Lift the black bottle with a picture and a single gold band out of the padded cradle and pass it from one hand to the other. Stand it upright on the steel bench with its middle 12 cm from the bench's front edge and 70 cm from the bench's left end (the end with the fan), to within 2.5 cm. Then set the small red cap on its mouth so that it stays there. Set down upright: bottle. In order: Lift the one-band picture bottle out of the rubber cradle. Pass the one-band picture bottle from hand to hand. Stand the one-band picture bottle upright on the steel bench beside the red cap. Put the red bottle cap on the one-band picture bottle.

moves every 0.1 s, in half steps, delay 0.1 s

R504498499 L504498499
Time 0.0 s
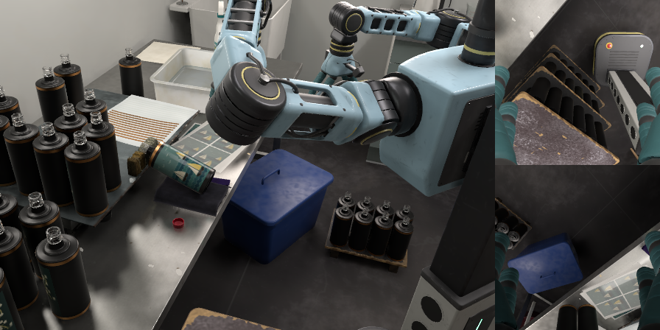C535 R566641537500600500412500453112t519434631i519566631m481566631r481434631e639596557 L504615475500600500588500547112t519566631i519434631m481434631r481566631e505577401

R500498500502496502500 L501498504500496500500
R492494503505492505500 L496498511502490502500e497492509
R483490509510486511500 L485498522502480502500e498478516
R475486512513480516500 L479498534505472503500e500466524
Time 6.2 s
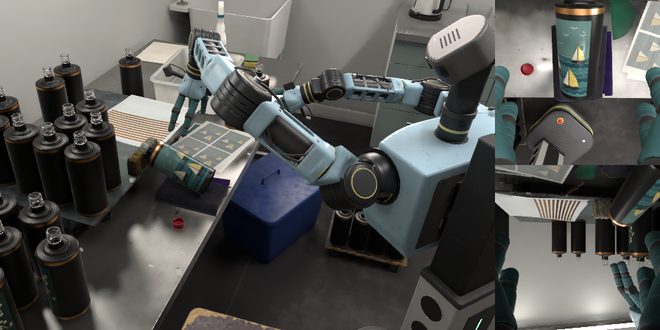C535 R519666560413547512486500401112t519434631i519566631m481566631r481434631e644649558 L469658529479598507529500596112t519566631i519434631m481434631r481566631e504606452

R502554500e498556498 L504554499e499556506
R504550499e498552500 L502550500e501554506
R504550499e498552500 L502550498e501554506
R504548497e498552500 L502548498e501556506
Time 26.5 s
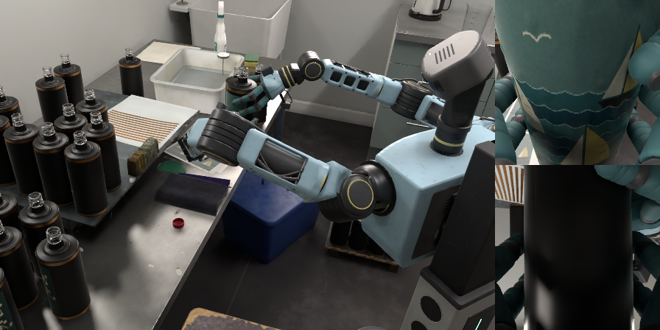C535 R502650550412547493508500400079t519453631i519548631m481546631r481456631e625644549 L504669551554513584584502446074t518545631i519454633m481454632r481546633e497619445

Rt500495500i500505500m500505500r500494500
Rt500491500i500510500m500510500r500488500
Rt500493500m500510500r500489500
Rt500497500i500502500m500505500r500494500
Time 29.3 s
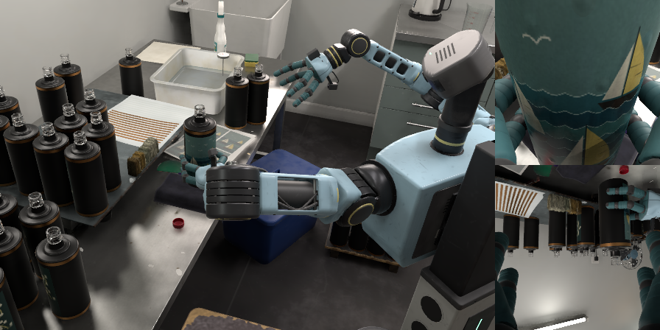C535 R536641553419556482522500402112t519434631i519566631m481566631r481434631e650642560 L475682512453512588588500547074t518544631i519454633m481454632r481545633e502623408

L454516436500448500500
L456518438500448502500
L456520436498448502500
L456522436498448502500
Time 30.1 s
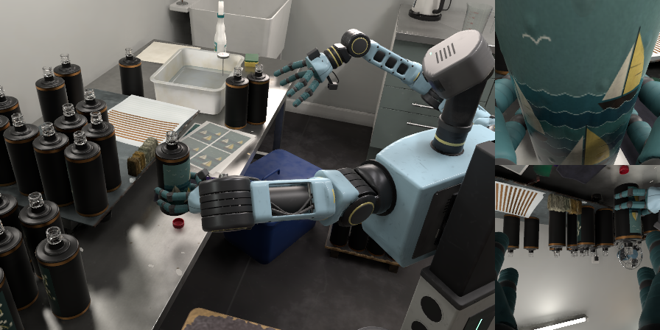C535 R536641553419556482522500402112t519434631i519566631m481566631r481434631e650642560 L460690492413512548548499588074t518544631i519454633m481454632r481545633e499634408

L456528438498448500500
L457526440498452500500
L461522445498456502500
L469516454500464502500
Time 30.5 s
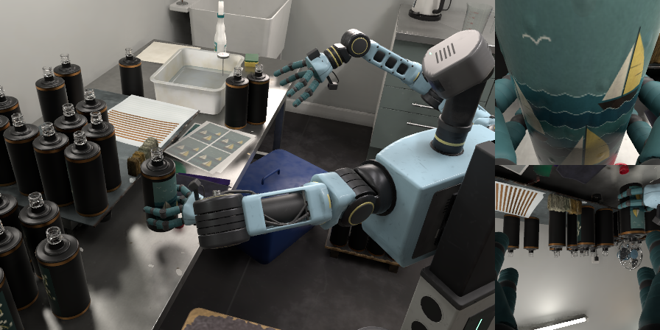C535 R536641553419556482522500402112t519434631i519566631m481566631r481434631e650642560 L452696482403513522522500597074t518544631i519454633m481454632r481545633e497643409

L479510465500472502500
L487502478500482502500
hold
hold
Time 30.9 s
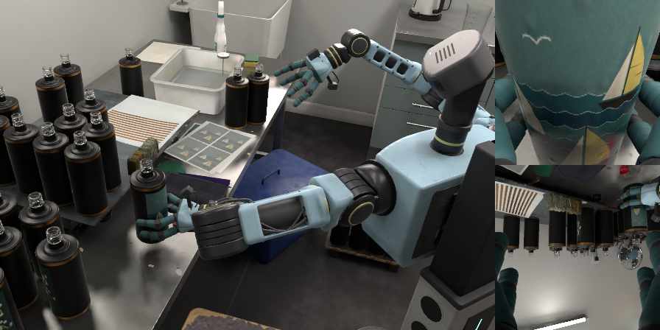C535 R536641553419556482522500402112t519434631i519566631m481566631r481434631e650642560 L448699476401513508508499600074t518544631i519454633m481454632r481545633e497648410

hold
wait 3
R502498500
hold
hold
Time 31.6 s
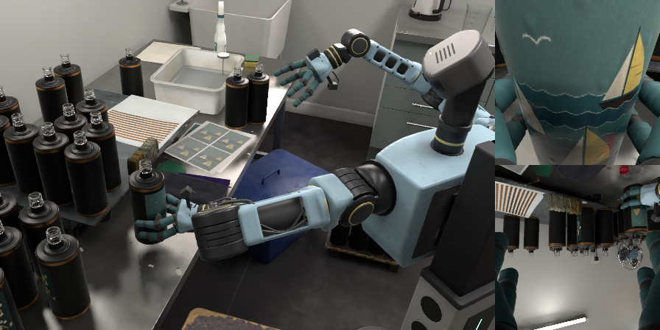C535 R536641553419556482522500402112t519434631i519566631m481566631r481434631e650642560 L448699476401512507507500600074t518544631i519454633m481454632r481546633e497648410

hold
L504498497
L504504497
L504516497
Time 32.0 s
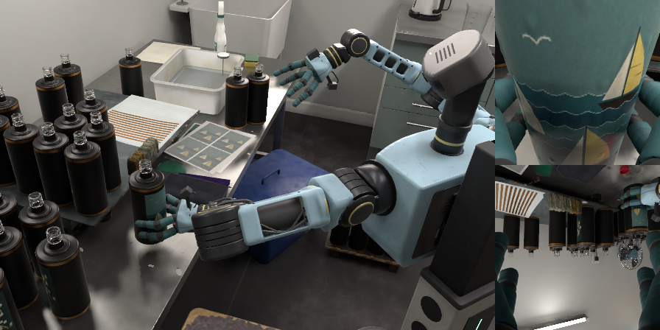C535 R536641553419556482522500402112t519434631i519566631m481566631r481434631e650642560 L448699476401512507507500600074t518544631i519454633m481454632r481546633e497648410

L503528495498500498500
L503536495
L503534495
L504528497
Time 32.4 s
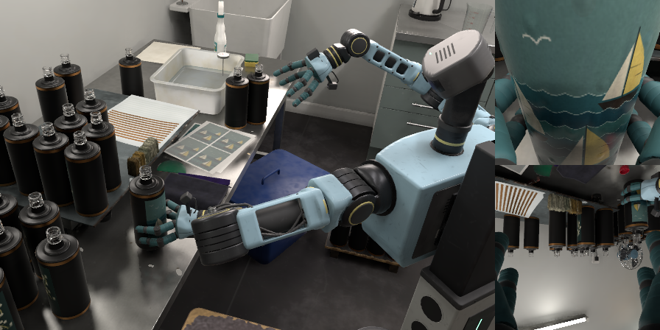C535 R536641553419556482522500402112t519434631i519566631m481566631r481434631e650642560 L448705475401513507507500600074t518544631i519454633m481454632r481546633e497652410

L504518497
L504512497
hold
L502500500
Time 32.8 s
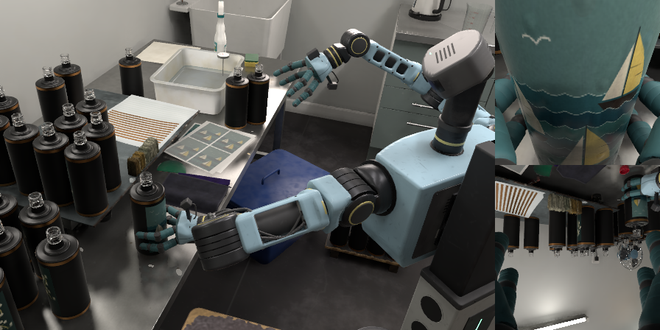C535 R536641553419556482522500402112t519434631i519566631m481566631r481434631e650642560 L448707475401513507507500600074t518544631i519454633m481454632r481546633e497654410

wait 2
L502502500t500472496i500538494m500542491r500463494
Lt500490500i500513500m500515500r500487500
Lt500501500i500499500m500499500r500501500
Lt500503500i500497500m500497500r500503500
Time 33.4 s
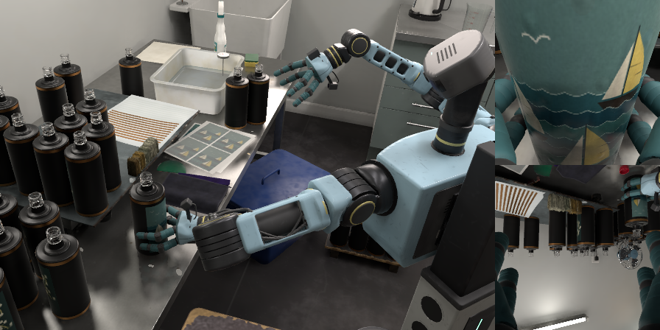C535 R536641553419556482522500402112t519434631i519566631m481566631r481434631e650642560 L448708475401513507507500600077t519546631i519452632m481452631r481547633e497655410

Lt500505500i500496500m500496500r500505500
Lt500511500i500491500m500492500r500510500
Lt500509500i500489499r500510499
Lt500505500i500494499m500496500r500505499
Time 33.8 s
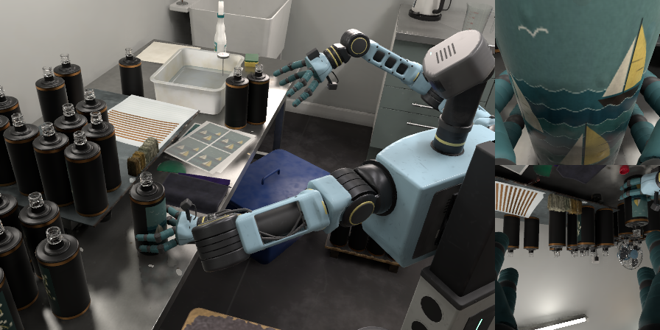C535 R536641553419556482522500402112t519434631i519566631m481566631r481434631e650642560 L448708475401513507507501600095t519556631i519444632m481445631r481555633e497655410

L506494499t500506500i500493499m500493500r500506499
L522492499t500510500i500492499m500490500r500509499
L542486498t500508500
L570478495
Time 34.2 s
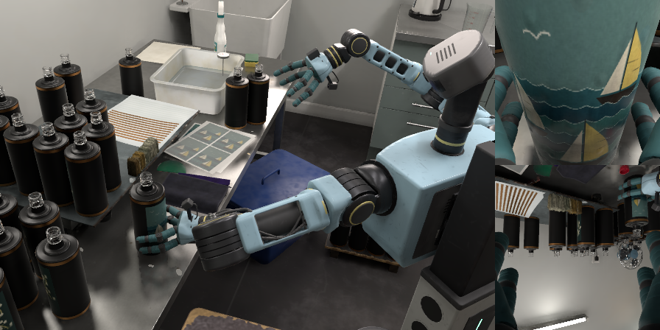C535 R536641553419556482522500402112t519434631i519566631m481566631r481434631e650642560 L450707475401513507507500600112t519565631i519435631m481436631r481564631e497654410

L586470495502498500500t500495501i500507500m500506500r500494500
L584462495501496494500t500487500i500513500m500511500r500488500
L570456497502496484500t500488500i500512500m500511500r500489500
L547448501500494472500t500490499i500511499m500510499r500490499
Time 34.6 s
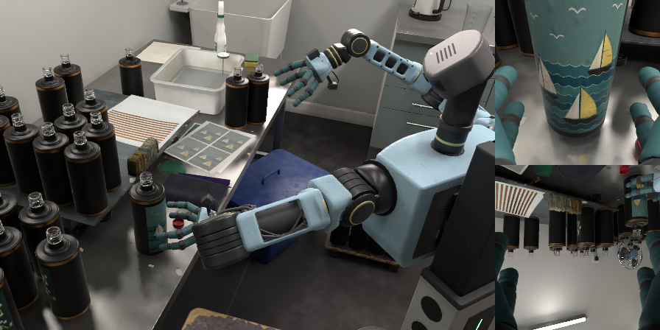C535 R536641553419556482522500402112t519434631i519566631m481566631r481434631e650642560 L463702474402517506506500600094t519555631i519445631m481444632r481556632e497652410

L527442504500494462500t500489500i500511500m500510500r500489500
L515438504499492456500t500488500i500512500m500510500r500489500
L509436505501492451500t500488500i500513500m500511500r500488500
L509436505501492451500t500495500i500505500m500511500r500489500
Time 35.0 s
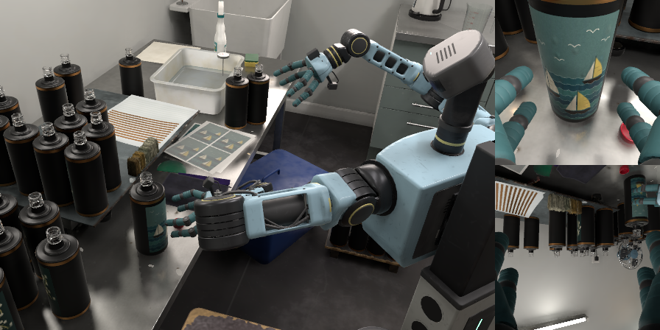C535 R536641553419556482522500402112t519434631i519566631m481566631r481434631e650642560 L467693475408540502502499600067t519541631i519458631m481455632r481544631e498637408

L509436505501492451500t500495500i500505500r500496500
L509436505501492451500i500504500m500504500r500496500
L507438505501492451500t500496500i500506500m500504500r500495500
L505440505503490451500t500488498i500519497m500518497r500480497
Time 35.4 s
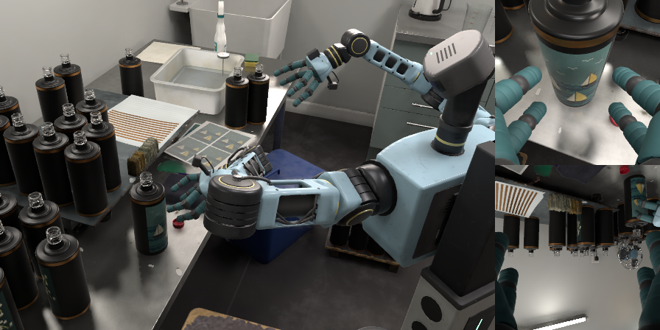C535 R536641553419556482522500402112t519434631i519566631m481566631r481434631e650642560 L468683476423563498497499600057t519536631i519463631m481463632r481537631e503627404

L505444507503490453500t500499500i500501500m500501500r500499500
L504464516502484461500t500503500i500496500m500497500
L502488524502478471500
L497520531501468482500
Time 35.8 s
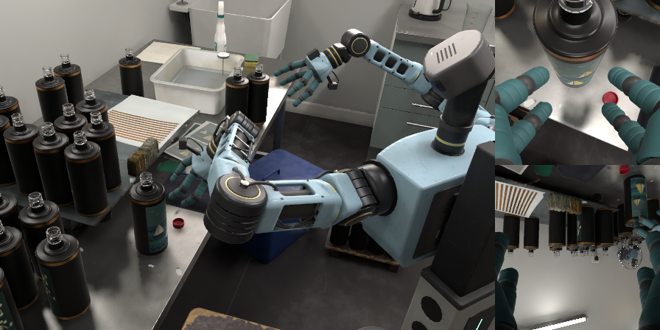C535 R536640553419556482522500402112t519434631i519566631m481566631r481434631e650642560 L469677478440580494489499599053t519535631i519466631m481465631r481534631e501631405

L495542533500460490500e449666589
L495558537501454496500e463628593
L498562543500454500500e474558595
L498560551499454504500e478516594
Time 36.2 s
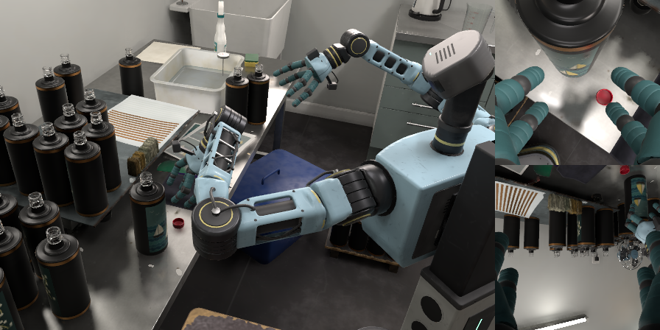C535 R536641553419556482522500402112t519434631i519566631m481566631r481434631e650642560 L468685484448583481465500594056t519536631i519464631m481464631r481536631e494653419

L495560549499452504500e483502588
L493560548499452504500e489506587
L493562546500452502500e495512586
L494556541500456502500e498508581
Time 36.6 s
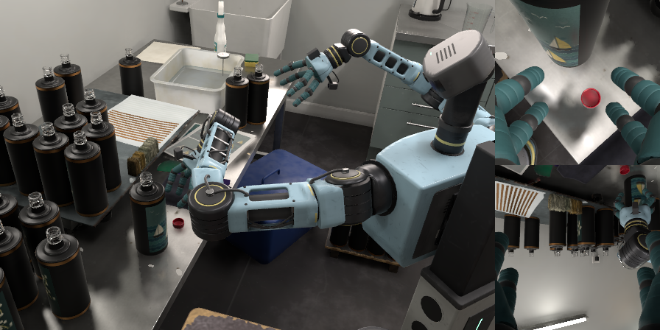C535 R536641553419556482522500402112t519434631i519566631m481566631r481434631e650642560 L467695492455582466441500581056t519536631i519464631m481464631r481536631e492654434

L495548535502464502500
L498532525502476502500
hold
hold
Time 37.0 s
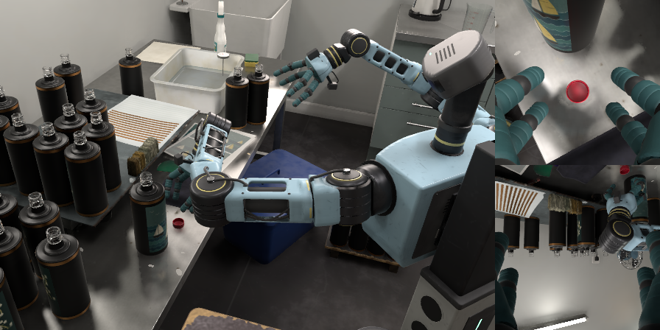C535 R536641553419556482522500402112t519434631i519566631m481566631r481434631e650642560 L466702497461582459428500569056t519536631i519464631m481464631r481536631e492655443

hold
L502498500500500500500
L502498500
hold
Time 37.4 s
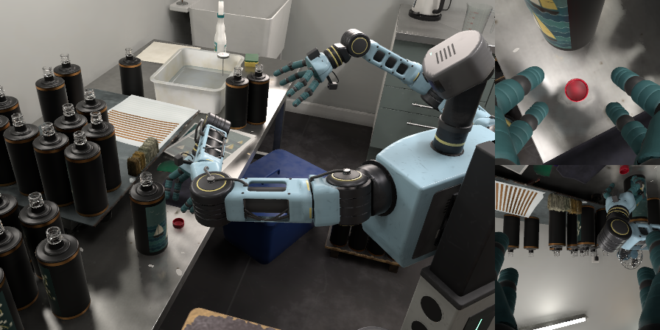C535 R536641553419556482522500402112t519434631i519566631m481566631r481434631e650642560 L466702497461582459428500569056t519536631i519464631m481464631r481536631e492655443

L502500498t500499500i500501500m500501500r500499500
L497510492t500496500i500507500m500507499r500493499
L490524485i500504500m500504500r500497500
L483540478t500496500i500505500m500505499r500495499
L480548477t500499500i500501500m500501500r500499500
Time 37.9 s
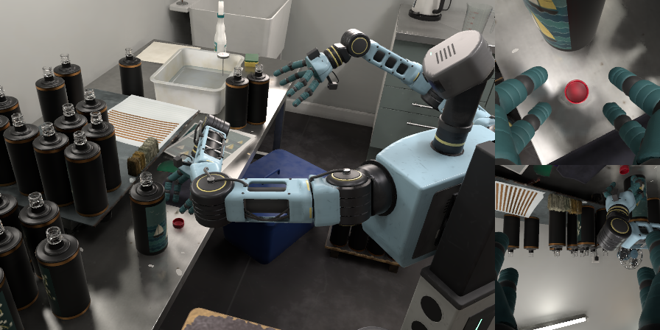C535 R536641553419556482522500402112t519434631i519566631m481566631r481434631e650642560 L465705496461582459428500569048t519533631i519468631m481468631r481532631e492656441

L485548482i500499500m500499500r500501500
L492542487i500499500r500501500
L497532494
L501520496
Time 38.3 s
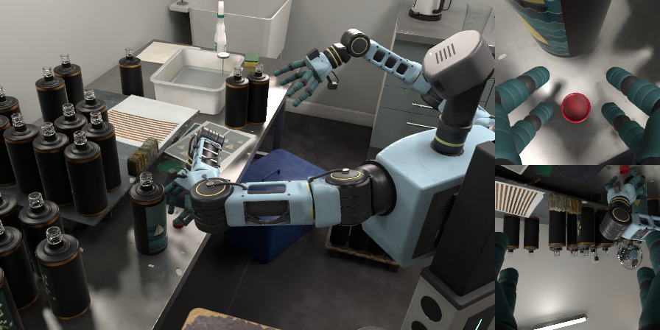C535 R536641553419556482522500402112t519434631i519566631m481566631r481434631e650642560 L462713493461582459428500569048t519532631i519468631m481468631r481532631e492658440

L502510500
hold
hold
Lt500493500i500507500m500507500r500493500
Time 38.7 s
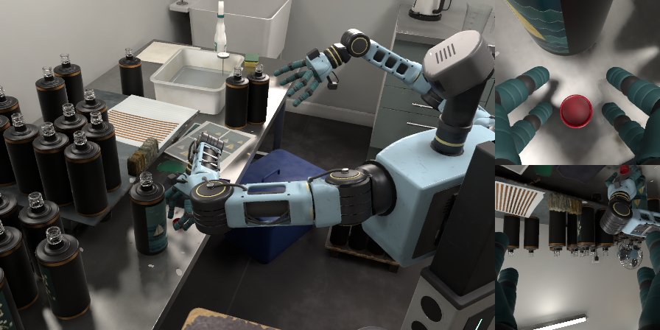C535 R536641553419556482522500402112t519434631i519566631m481566631r481434631e650642560 L462715493461582459428500569048t519532631i519468631m481468631r481532631e492658440

Lt500488500i500512500m500512500r500488500
Lt500488500i500512500m500512500
Lt500498499i500504499m500504499r500496499
Lt500497499i500506498m500506498r500494498
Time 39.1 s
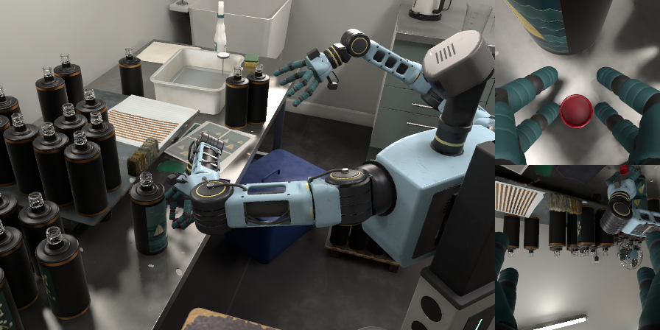C535 R536641553419556482522500402112t519434631i519566631m481566631r481434631e650642560 L462715493461582459428500569026t519521631i519479631m481477631r481523631e492658440

hold
Lt500496500i500505499m500507499r500493499
Lr500493499
Li500502500
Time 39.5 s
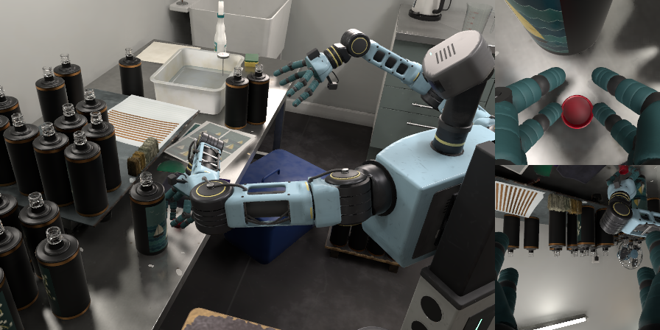C535 R536641553419556482522500402112t519434631i519566631m481566631r481434631e650642560 L462715493461582459428500569019t519519630i519483629m481478631r481522631e492658440

hold
hold
L502500498
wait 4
L502500500
hold
hold
L507486503
L513468508
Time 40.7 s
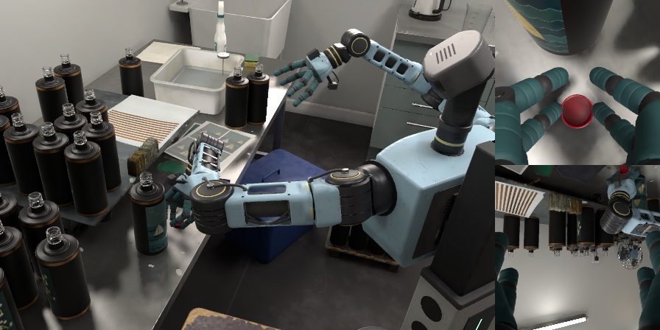C535 R536641553419556482522500402112t519434631i519566631m481566631r481434631e650642560 L462715493461582459428500569017t519518630i519485629m481478631r481522631e492658440

L519444515
L523424519
L520404515500502502500e496466515
L515392508500504502500e495442505
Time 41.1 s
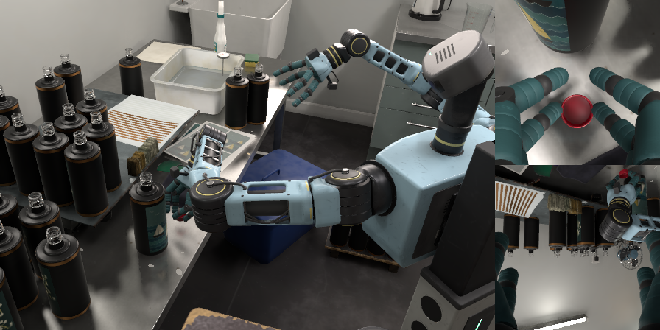C535 R536641553419556482522500402112t519434631i519566631m481566631r481434631e650642560 L464706495461583459428500569017t519518630i519485629m481478631r481522631e492655441

L506380497500506500500
L500372488500506500500
L495368483498508500500e506390483
L495366481498508500500e512386484
